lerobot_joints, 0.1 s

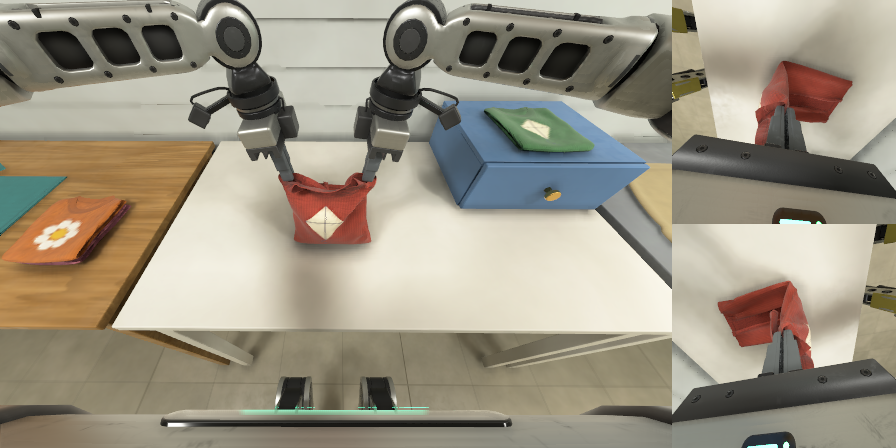R joints 98 29 -91 97 97 -84 -21, 453 -61 1005, 5 14 -99, -100 2 -5, 2. L joints 102 34 -97 99 101 -80 -26, 454 93 1006, 4 -14 -99, 100 0 4, 2. Torso joints 409. Base. Head 0 52. Camera 115 0 1276, 62 0 -78, 0 -100 0
{"right_j1.pos": 97.7, "right_j2.pos": 29.0, "right_j3.pos": -90.9, "right_j4.pos": 97.0, "right_j5.pos": 97.3, "right_j6.pos": -83.7, "right_j7.pos": -21.0, "right_grip.pos": 2, "left_j1.pos": 102.1, "left_j2.pos": 34.1, "left_j3.pos": -96.7, "left_j4.pos": 98.9, "left_j5.pos": 101.4, "left_j6.pos": -80.2, "left_j7.pos": -26.5, "left_grip.pos": 2, "t1.pos": 409.2, "forward.pos": 0.0, "left.pos": 0.0, "turn_left.pos": 0.0, "pan.pos": 0.1, "tilt.pos": 51.6}

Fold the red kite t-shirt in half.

{"right_j1.pos": 96.2, "right_j2.pos": 27.1, "right_j3.pos": -91.6, "right_j4.pos": 90.1, "right_j5.pos": 95.0, "right_j6.pos": -81.6, "right_j7.pos": -26.1, "right_grip.pos": 2, "left_j1.pos": 99.9, "left_j2.pos": 31.7, "left_j3.pos": -96.7, "left_j4.pos": 91.7, "left_j5.pos": 99.0, "left_j6.pos": -78.6, "left_j7.pos": -31.1, "left_grip.pos": 1, "t1.pos": 408.7, "forward.pos": 0.0, "left.pos": 0.0, "turn_left.pos": 0.0, "pan.pos": 0.1, "tilt.pos": 51.6}
